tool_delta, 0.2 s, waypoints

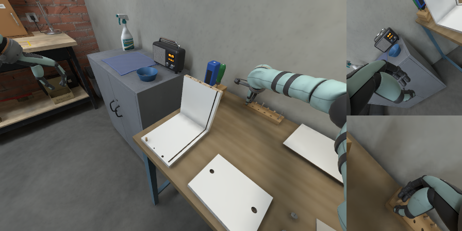R 409 405 564, 0 100 0, 72 0 69, 17, tips 12 25 105, 20 53 105, 6 54 106. L -386 253 409, 0 100 0, -58 0 -82, 18, tips 13 -24 105, 20 -55 105, 6 -55 105. Base. Head -14 32. Camera 441, 3 68 73, 100 -4 0

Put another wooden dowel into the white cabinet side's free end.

R500500500500499501490t500506500i500496501m500495500 L500500500500500500499t500500499i500501500m500500500 B500500500
